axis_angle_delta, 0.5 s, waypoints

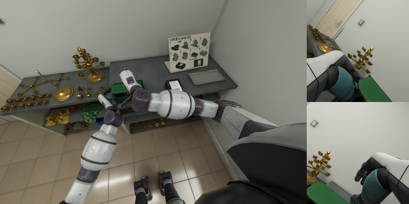R 648 34 234, 70 11 -70, 69 13 71, 38, tips 21 29 153, 30 87 155, 6 87 155. L 695 158 121, 89 -41 -23, -44 -89 -11, 0, tips 22 -46 153, 30 -67 155, 6 -64 153. Base. Camera 145 -17 694, 54 -13 -83, -24 -97 0

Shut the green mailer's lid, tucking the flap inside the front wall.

right position: 0.7 0.5 -0.3; rotation: 0.32 0.37 0.87 2.4; thumb: 0.0 0.1 0.0; index: 0.0 0.0 0.0
left position: 0.0 -0.1 -0.1; rotation: 0.46 0.59 -0.66 0.6; thumb: -0.1 -1.2 -0.4; index: -0.1 1.1 -0.5; middle: 0.0 0.1 0.0
base: 0.0 0.0 0.0
